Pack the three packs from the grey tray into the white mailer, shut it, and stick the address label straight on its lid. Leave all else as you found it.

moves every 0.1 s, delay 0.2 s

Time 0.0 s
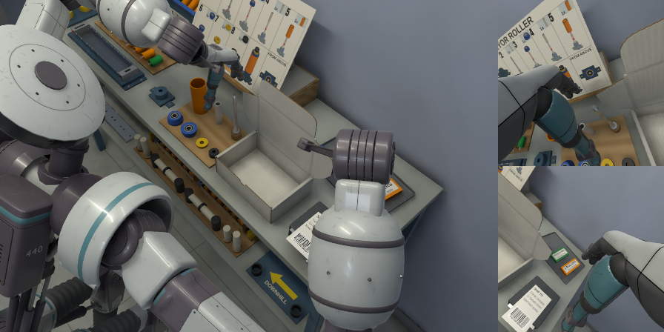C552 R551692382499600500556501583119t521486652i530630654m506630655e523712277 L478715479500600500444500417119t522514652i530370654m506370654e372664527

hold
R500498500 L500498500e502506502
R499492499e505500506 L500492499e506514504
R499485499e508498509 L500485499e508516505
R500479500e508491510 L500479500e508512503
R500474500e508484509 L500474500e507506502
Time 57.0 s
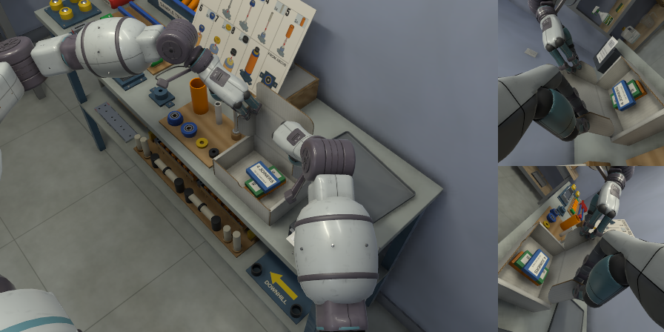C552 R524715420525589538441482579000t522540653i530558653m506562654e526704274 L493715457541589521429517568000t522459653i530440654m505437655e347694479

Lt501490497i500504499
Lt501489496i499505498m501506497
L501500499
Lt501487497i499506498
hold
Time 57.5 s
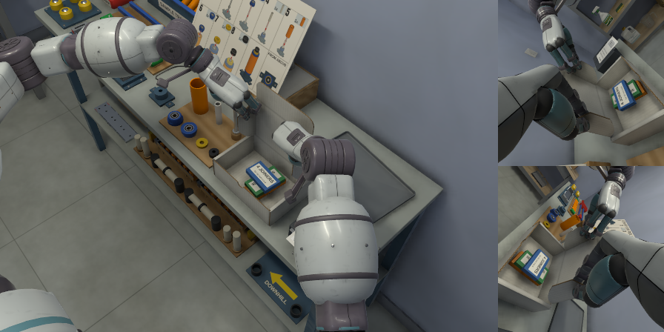C552 R524715420525589538441482579000t522540653i530558653m506561654e526704274 L493714457541589521429517568000t522459653i530441654m506438655e347693479

hold
hold
R495503496503500497500 L495503496503499496500
R490507491506500493500 L490507491506499493500
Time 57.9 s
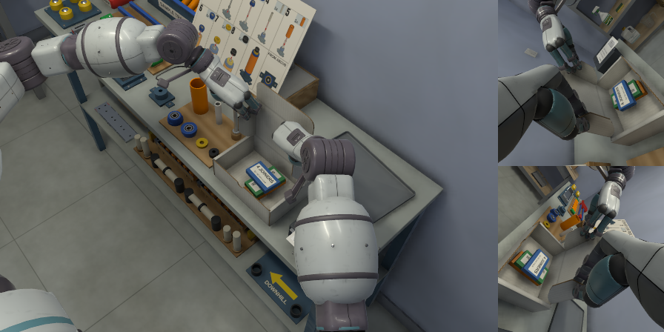C552 R524715420525589538441482579000t522540653i530558653m506561654e526704274 L493714456541589521429517568000t522459653i529441654m506438655e347694479

R485511486508499490500 L485512486509499490500
R484515485510499488500 L483516485510499488500e467509498
R484519485512500487500 L483520485511500487500
R484522486512500487500 L484523486511500487500
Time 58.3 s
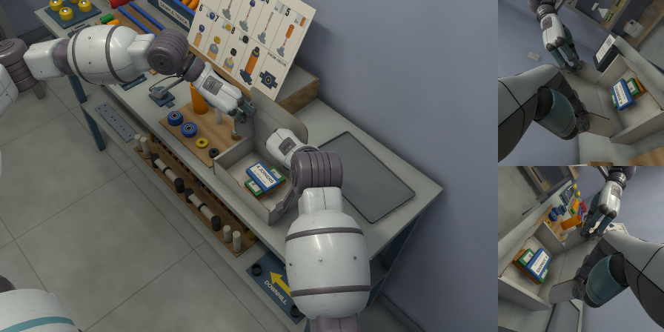C552 R520718416534582546439482577000t521540653i530558653m506561654e523708263 L489717453550581530430518569000t521459653i529441654m506438655e336696479

R486525488512500487500 L486526488512500487500
R489526490512500487500 L488527490512500487500
R492525492510500489500 L491527493510500488500
R494523494508499491500 L494525495508500490500
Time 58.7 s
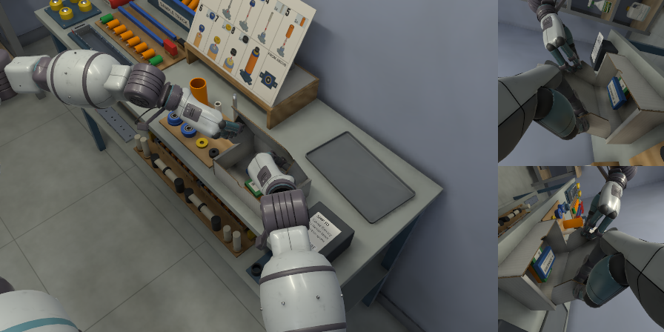C552 R515724411547567558436481574000t521540653i530558653m506561654e519713252 L483723447562566541433519572000t521459653i529441654m506438654e327702477

R495522496506500494500t503511497 L495524496505500493500
R497521497504500496500 L497523498503500496500
R499514499 L499516499
Lt504488497m500506498
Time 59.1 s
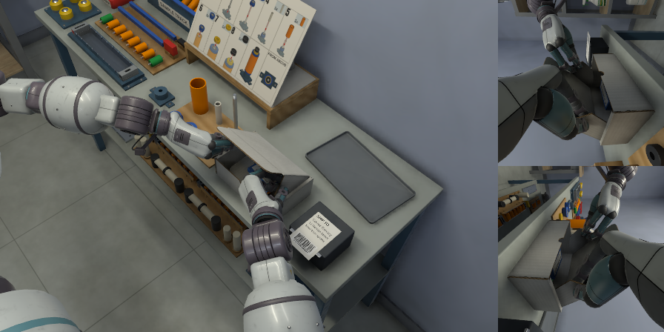C552 R511734409555551566433481571000t521540653i530558653m506561654e512723243 L480733444572550548436519575000t520459653i529441654m506438654e318715471

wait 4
R501501501 Lt505488497
hold
R501501501
hold
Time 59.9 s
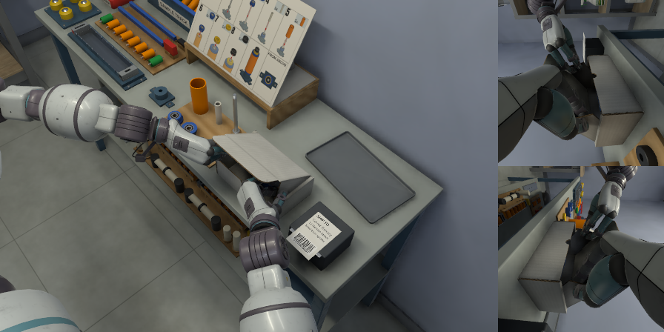C552 R511736408556550567432481571000t521540653i530558653m506561654e511723243 L480735444572549549436519575000t520459653i529441654m506438655e317716470

hold
Lt503494499i500503499m500503499
L500501501t500499500i500501500m500501500
Lt500501500i500499500m500499500
L499500500
L493496494t501500500i500497501m500499500
L486491489500499500500i500494502m500499500
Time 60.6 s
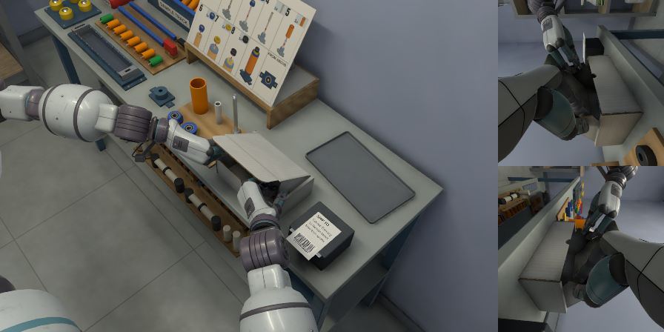C552 R511736409556550567432481571000t521540653i530559653m506561654e511723243 L479735444572549549436519575001t519461654i529442653m506437655e317716470

Rt504511497 L479490493498498501500t501504499i500493500m500495499
L472494502496496502500t501506499i500485499m500486501
L466498516492494503500t501509500i500481500m501486500
L462502527489492505500t501509500i501481501m501484499
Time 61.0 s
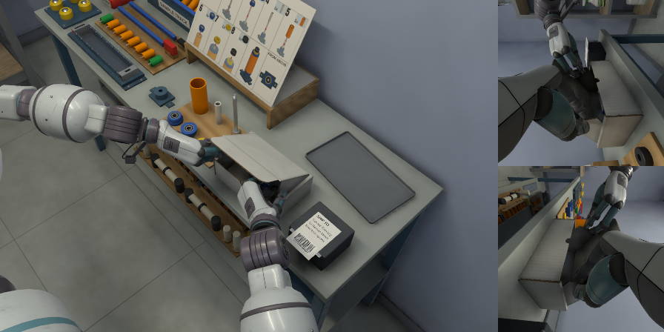C552 R511736409556550567432481571000t521541653i530558653m505562654e511723243 L471732441570552550434520572012t520464653i529436653m505428656e310714469

L466498531486489506500t501510500i501485501m501487496
R503501499t504508498i499492497 L474492530484486508500t500511500i501488501m500498494
Rt503505499m501489495 L491482525481484509500t500511500i500489500m499509493e500484505
Rt499504499i499489496m501489495 L506475520479482509500t500511500i500489500m498520494e521494509
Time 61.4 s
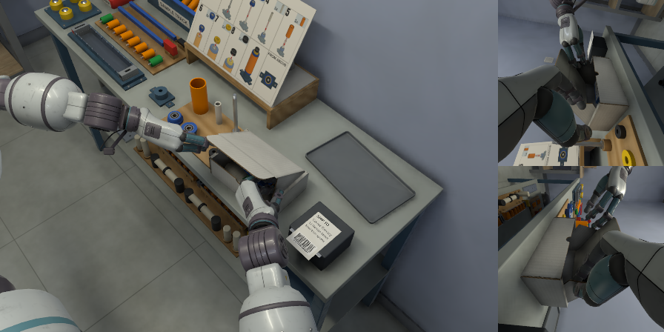C552 R510736409555549567432480570000t523545651i530563655m505568657e511724243 L458732449560564547425526561054t521474653i530416654m509383658e299706468

L515470517478481509500t500511500i500489500m496525494e534500511
L517469517477480509500t500512500i500489500m494531494
L518469517477479509500t500507500m492534495
Rt501507498i500490496m501493497 L520474510477480509500t500503500m497510502
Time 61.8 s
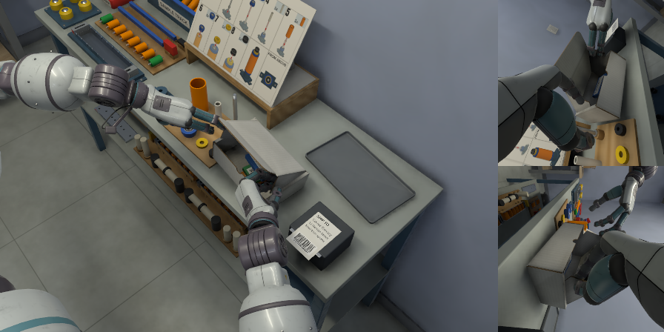C552 R510735409555550567432480570000t522548651i529566656m505567657e511724244 L461723455540584536410527535078t521488653i530401655m512377652e306703472

Rt501508498i500492497 L522479507478481510500t500499500m499500505
Rt501507498 L524483504478482510500t500498500m499496505
L529487501479483509500t500497500m500496502
Rt501508498 L534492498479483509500t500497500
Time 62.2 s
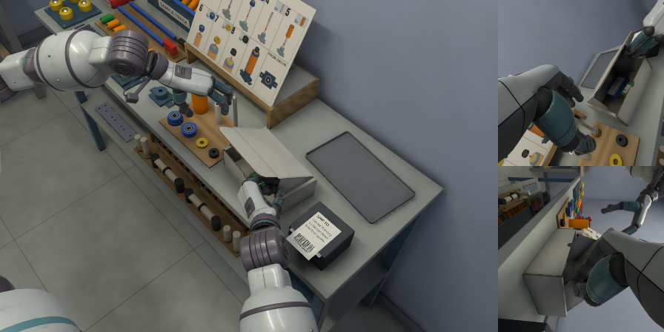C552 R511736409556550566432481571000t522545652i529563655m505565656e511723243 L469713459517598511402518495074t521492653i530396655m506398653e330703477

L539500492479483510500t500497500e557500499
L543507488479483510500e557501496
L545513484480483510500
L546516483480483509500
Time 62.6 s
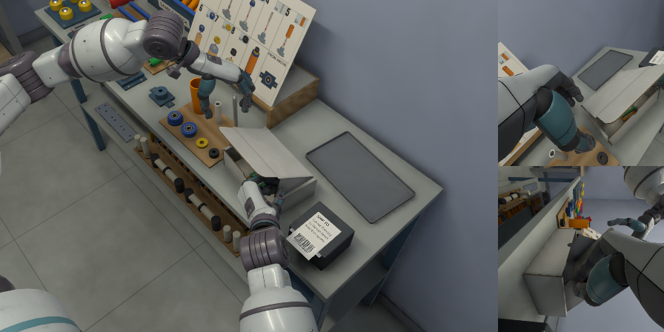C552 R511736409556550566432481571000t522545652i529563655m505565656e511724243 L485712455504598481405498468072t521489653i530396655m506396654e354703476

L546517482479483509500
L545519482479483509500
L545520482480484509500
L544520482480484509500
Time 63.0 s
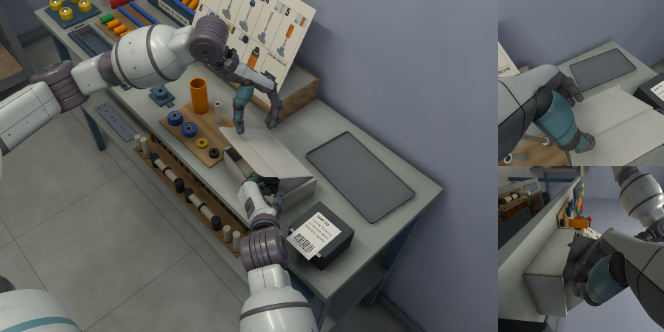C552 R511736409556550566432481571000t522545652i529563655m505565656e511724243 L502718448499589455416475452072t521489653i530396655m506396654e372706472

L542519482480484509500e539508479
Rt502508498i500493498 L538519483481484508500e533508480
L528519486487488505500
L515520490493493502500
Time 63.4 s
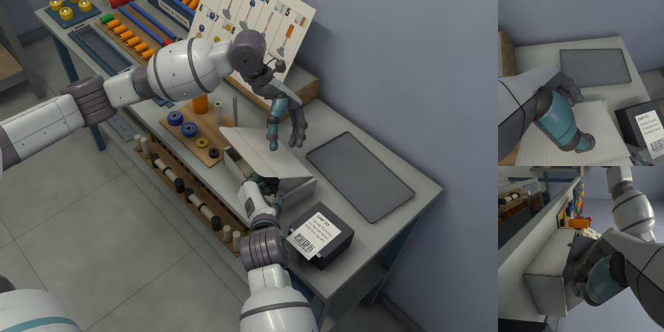C552 R511736409556550566432481571000t522545652i529563655m505565656e511724243 L520726439502571429434448446072t521489653i530396655m506396654e391711463

L504518494
L498518497500499499500
L498511498
L498509498m498497502
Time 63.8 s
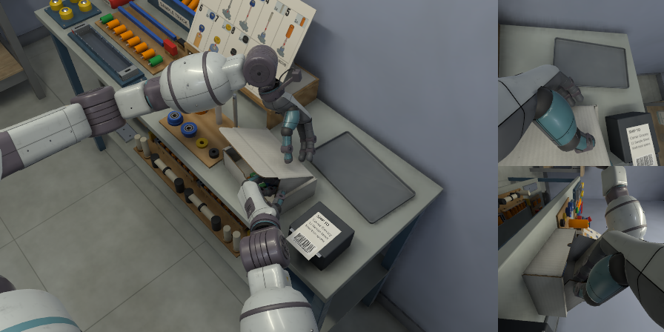C552 R511736409556550566432481571000t522545652i530562655m505565656e511723243 L526733436506564423441441446071t521489653i530396655m507397653e397715458

L499507498500500501500
Lm497494503
Lm497493503
L499504499499500501500m496491503
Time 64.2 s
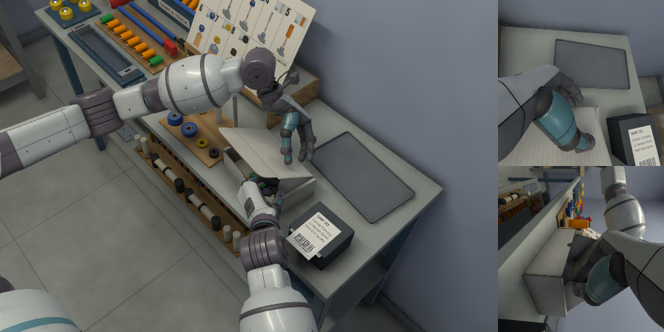C552 R511736408556550566432481571000t522545652i530562655m505565656e511723243 L526734436508565424440442445069t521488653i530396655m507400652e396716458

L500501501m496491503
L502502503500500500500m496490503
L504503504m498492502
L503506503499500501500m500496501
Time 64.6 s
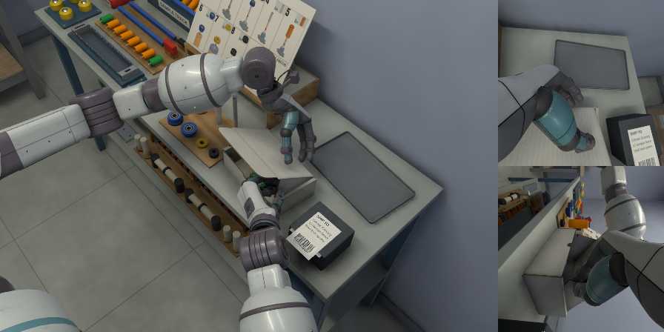C552 R511736408556550566432481571000t522545652i530562655m505565656e511723243 L527733436508565424440443444071t521488653i530396655m505398655e396716458

L500505500m502503499
L497505497499500501500m502505498
L495502496
L496501497
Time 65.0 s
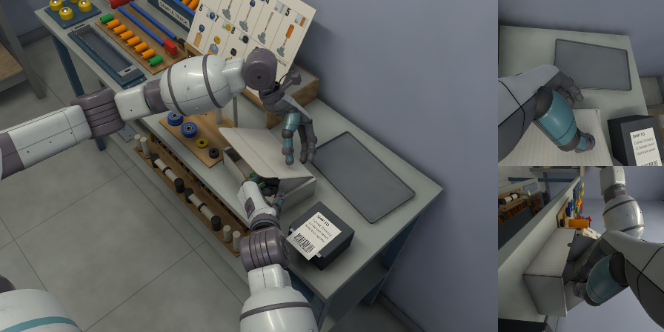C552 R511736409556550566432481571000t522544652i530562655m505565656e511723243 L527735436508564424440442445073t521488653i530396655m505393656e397717457

hold
Lm500503500
hold
Rt502507498i500496499m501495498 L500500500500501500500
Rt501502499i500499499m500498499 L501501498500504500500m500504500
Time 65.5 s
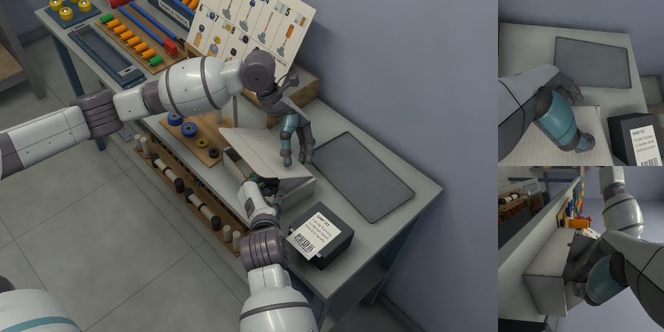C552 R511736409556550566432481571000t522544652i530562655m505565656e511723243 L526736435508564424440442445073t521488653i530396655m506394654e396718458

R500500500t500499500i500501500m500501500 L502501497500507500500
R499500500 L503501496500509501500m500504500
R499499499t500499500 L503501496500508500500
Rt500499500i500501501m500501500
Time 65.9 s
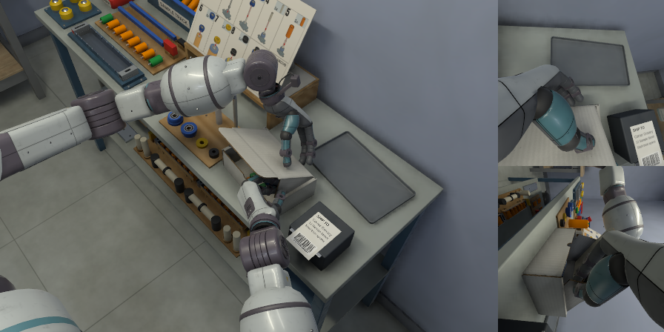C552 R511736408556550566432481571001t522543652i530563655m505566656e511723243 L526736435503564424437442449072t521488653i530396655m506395655e397717457

R497499499500501500500t500497500i500503500m500503499 L500501500500501500500
R489495498500505500500t500492500i500509500m500510499
R484490493501510501500t500491501i500515501m500511499
R494490480502509504500i500511500
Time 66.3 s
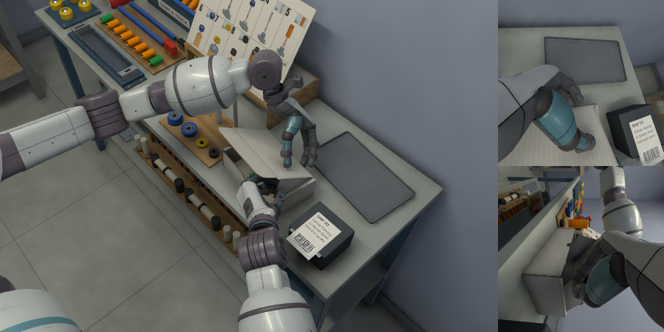C552 R510735408557550566433481572005t522541652i530565655m505568656e511724243 L527736434498564423434442453072t522489653i530396655m506397655e400716456

R508493467503506508500t499498501
R517494465505503514500m501500499 Lm499500500
R517493471507501519500t500502500
R513492484508501524500t500502500 Lt499499500m500499500
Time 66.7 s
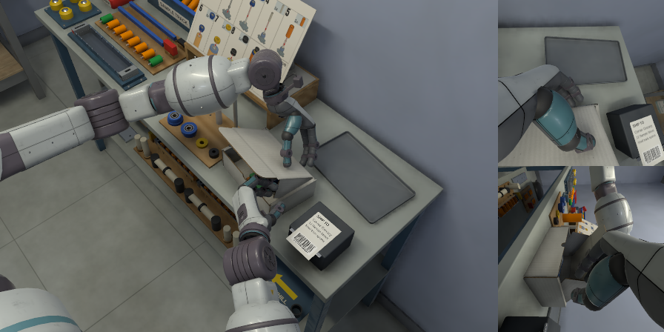C552 R510732398559553561444473578024t521533653i530577655m505578655e506728236 L527736434498564423434442453071t522489653i530396655m506397655e400716456

R507492495509501527500t500503500
R505492502510501527500t500503500
R504491504510501527500t500503500 Lm500499500
R503491505510501527500
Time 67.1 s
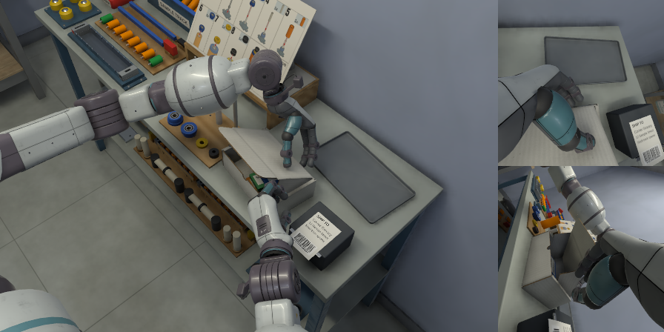C552 R514729392538563567460446574021t521536653i530577655m506577654e504719224 L527736434498564423434442453071t522488653i530396655m506397655e400716456

R503491506510501527500
R502492506510501528500
R502492506510501528500
R502492506510501527500
